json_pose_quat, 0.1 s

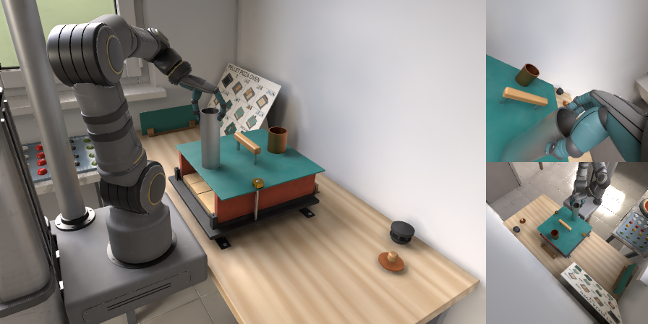R 298 149 291, 13 -12 -98, 75 -63 18, 45, tips 13 7 105, 19 65 106, 4 64 106. Base. Camera -42 -590 601, 45 75 -48, 87 -50 4
{"arm": {"position": [0.298, 0.149, 0.291], "rotation": [0.083, 0.903, 0.420, 0.032], "gripper": 0.045, "thumb": [0.013, 0.007, 0.105], "index": [0.019, 0.065, 0.106], "middle": [0.004, 0.064, 0.106]}, "base": [0.000, 0.000, 0.000]}

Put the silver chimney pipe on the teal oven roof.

{"arm": {"position": [0.298, 0.149, 0.292], "gripper": 0.030, "thumb": [0.013, 0.014, 0.105], "index": [0.018, 0.061, 0.106], "middle": [0.004, 0.062, 0.106]}}
